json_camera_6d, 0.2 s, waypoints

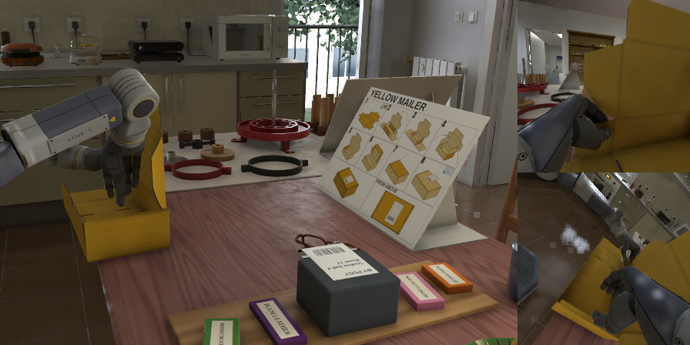R -272 44 1051, 0 96 27, -44 -25 86, 42, tips 15 22 124, 22 78 125, 4 78 125, -12 76 122, -28 77 109. L -295 21 1299, 65 71 -28, -76 58 -30, 0, tips 15 -41 124, 21 -55 126, 5 -52 124, -12 -49 122, -27 -50 109. Base. Camera 1219, 1 -96 -30
{"right": {"position": [-0.272, 0.044, 1.051], "rotation": [-0.899, 0.116, -0.421, -0.437, -0.248, 0.865], "gripper": 0.042, "thumb": [0.015, 0.022, 0.124], "index": [0.022, 0.078, 0.125], "middle": [0.004, 0.078, 0.125], "ring": [-0.012, 0.076, 0.122], "little": [-0.028, 0.077, 0.109]}, "left": {"position": [-0.295, 0.021, 1.299], "rotation": [0.055, -0.406, -0.912, -0.758, 0.578, -0.302], "gripper": 0.000, "thumb": [0.015, -0.041, 0.124], "index": [0.021, -0.055, 0.126], "middle": [0.005, -0.052, 0.124], "ring": [-0.012, -0.049, 0.122], "little": [-0.027, -0.050, 0.109]}, "base": [0.000, 0.000, 0.000]}

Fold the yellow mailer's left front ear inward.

{"right": {"position": [-0.276, 0.041, 1.080], "rotation": [-0.898, 0.110, -0.426, -0.440, -0.237, 0.866], "gripper": 0.050, "thumb": [0.015, 0.015, 0.124], "index": [0.022, 0.079, 0.125], "middle": [0.004, 0.080, 0.126], "ring": [-0.012, 0.080, 0.122], "little": [-0.028, 0.082, 0.109]}, "left": {"position": [-0.295, 0.022, 1.299], "rotation": [0.067, -0.406, -0.911, -0.762, 0.568, -0.309], "gripper": 0.000, "thumb": [0.009, -0.065, 0.112], "index": [0.019, -0.033, 0.114], "middle": [0.005, -0.044, 0.120], "ring": [-0.012, -0.049, 0.122], "little": [-0.027, -0.051, 0.109]}, "base": [0.000, 0.000, 0.000]}
